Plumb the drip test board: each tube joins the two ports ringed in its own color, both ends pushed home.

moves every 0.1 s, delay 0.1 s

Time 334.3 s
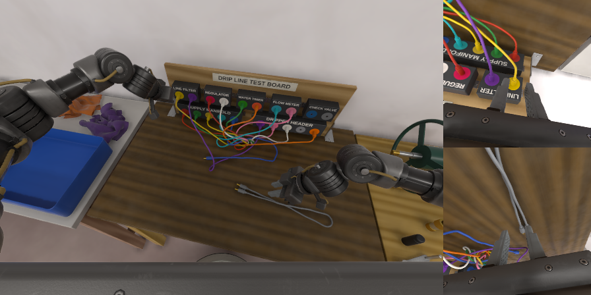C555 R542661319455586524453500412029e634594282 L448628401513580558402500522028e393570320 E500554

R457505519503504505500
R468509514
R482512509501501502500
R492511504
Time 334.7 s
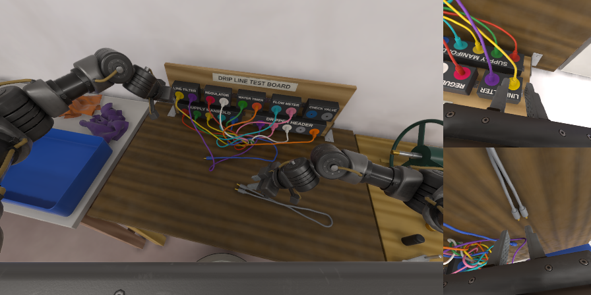C555 R526663326451582529449500414029e622603289 L448628401513580558402500522028e393570320 E500554

R498507501
hold
hold
R500500500
R499500500500500500494
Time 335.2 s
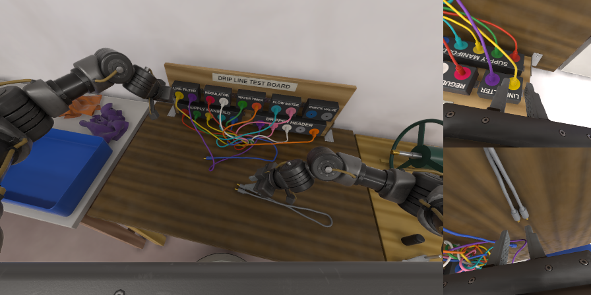C555 R525665327451582529449500414029e620605289 L448628401513580558402500522028e392570320 E500554

R494504503500499500500
R485508507500498500500
R477515511500496500494
R472519514500495500500
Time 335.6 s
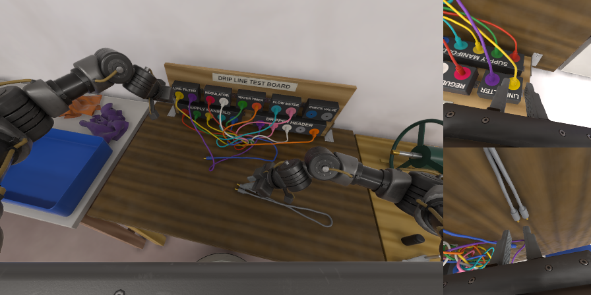C555 R523667328450582528450500413023e618606290 L448628401513580558402500522028e392570320 E500554

R476522512500495500494
R484521507
R494518502
R498514500
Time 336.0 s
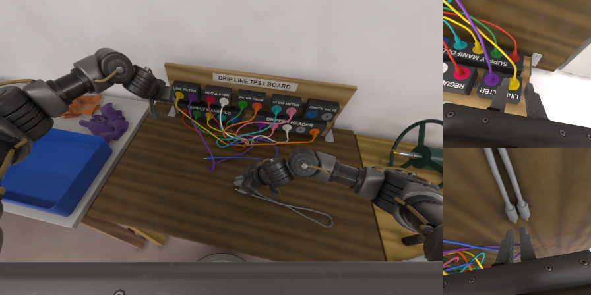C555 R514675333449582525455500411011e609611293 L448628401513580558402500522028e393570320 E500554

R500509500
R500504500500500500527
hold
R500499499
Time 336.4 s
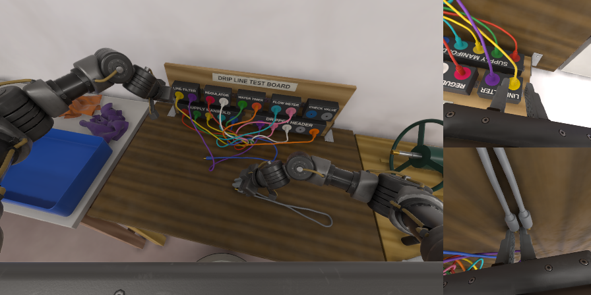C555 R513679333449582525455500411022e608613292 L448628401513580558402500522028e393570320 E500554

R500500498
R500500497500500500494
R500500499
R501500501
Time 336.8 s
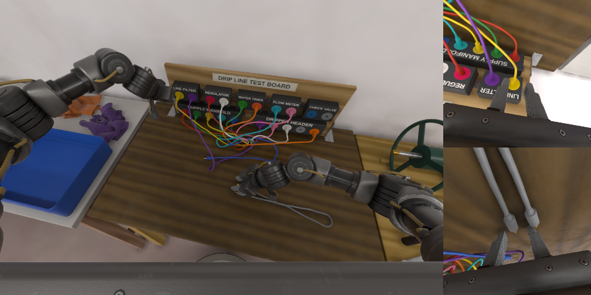C555 R513679332449582525455500411038e608613292 L448628401513580558402500522028e393570320 E500554

R505500501500500500494
R509500497
R512500495501500500493
R512500493
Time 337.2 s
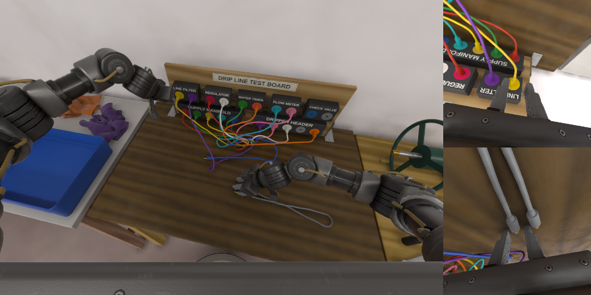C555 R515679332449582525455500411020e610613290 L448628401513580558402500522028e393570320 E500554

R513500493
R512500493
R509501496
hold
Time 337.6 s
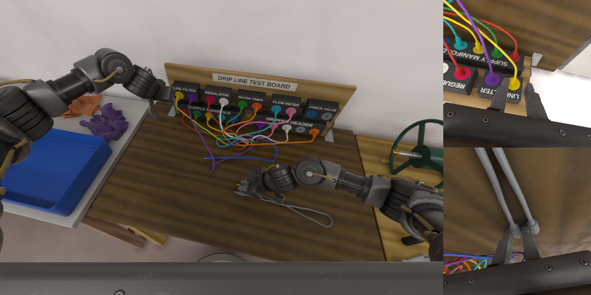C555 R520679330449582526455500411019e613612288 L448628401513580558402500522028e392570320 E500554

hold
hold
R501500500
R501501499499499500481
hold
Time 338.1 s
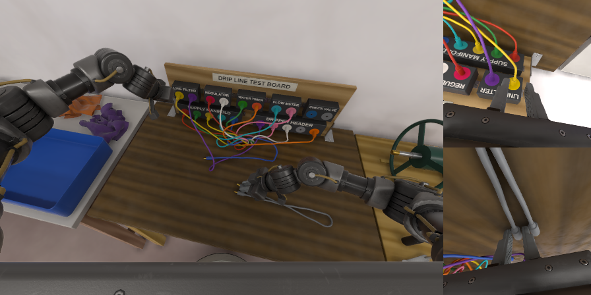C555 R521679329449582526455500411019e615612287 L448628401513580558402500522028e393570320 E500554

R501501499
hold
hold
hold
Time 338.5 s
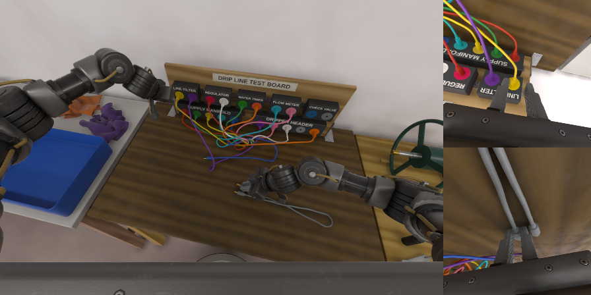C555 R521679329448582525456500410014e615612287 L448628401513580558402500522028e393570320 E500554

R504490501500501500500
R509478503500502500500e510486506
R520464509500507500500e519478506
R531459513500513500500e525474503
R539462517500518499500
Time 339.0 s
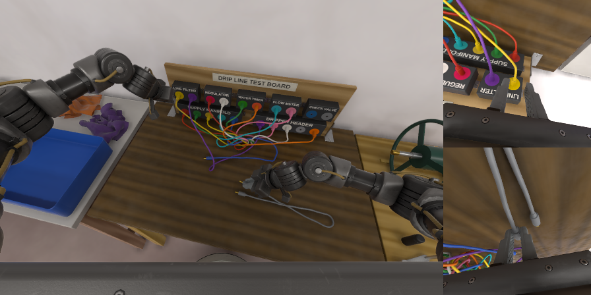C555 R524672330449582527453500412014e618607288 L448628401513580558402500522028e393570320 E500554

R541468519500520500500
R540477519500522500500
R537484520500522500500
R534491520500522499500
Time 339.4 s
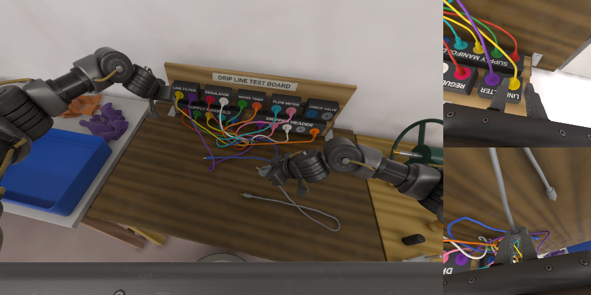C555 R540659337458582539432500427014e628598287 L448628401513580558402500522028e392570320 E500554

R533495521500521499500
R533497520500521499500
R533497520500521500500
R533497520500522500500
